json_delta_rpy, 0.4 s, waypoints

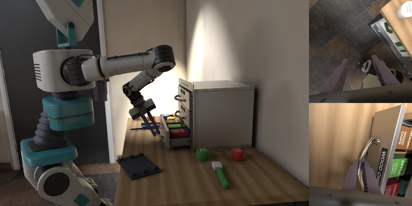R 406 -202 47, 39 -23 -89, 77 -45 45, 14. L 331 330 159, 0 0 -100, 50 -87 0, 62. Base. Camera -200 -1098 417, 55 81 -20, 82 -56 -4

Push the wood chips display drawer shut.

{"right": {"position": {"x": 60.7, "y": -35.0, "z": 0.9}, "rotation": {"roll": -4.9, "pitch": -8.8, "yaw": 0.4}, "grip": 0.00}, "left": {"position": {"x": 0.2, "y": 0.0, "z": -0.1}, "rotation": {"roll": 0.0, "pitch": 0.1, "yaw": 0.0}}}
